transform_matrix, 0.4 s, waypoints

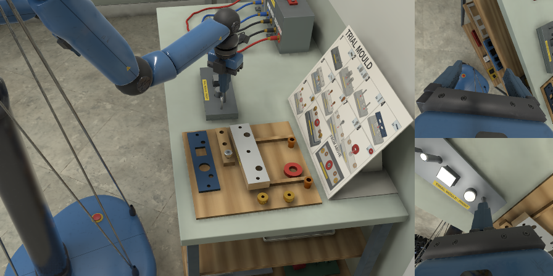R 541 -59 85, 0 0 -100, 58 -81 0, 0. L 200 234 124, 49 7 -87, 55 -80 24, 94. Base. Camera 34 -1085 968, 29 66 -69, 92 -40 0
right matrix: 0.811 0.585 -0.004 0.541 0.585 -0.811 -0.004 -0.059 -0.006 0.001 -1.000 0.085; gripper: 0.000
left matrix: 0.677 0.551 0.488 0.200 0.597 -0.799 0.074 0.234 0.431 0.241 -0.870 0.124; gripper: 0.094
base: 0.000 0.000 0.000

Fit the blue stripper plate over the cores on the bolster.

right matrix: 0.701 0.706 0.101 0.514 0.707 -0.706 0.030 -0.096 0.093 0.051 -0.994 0.108
left matrix: 0.677 0.551 0.488 0.200 0.597 -0.799 0.074 0.233 0.431 0.241 -0.870 0.124
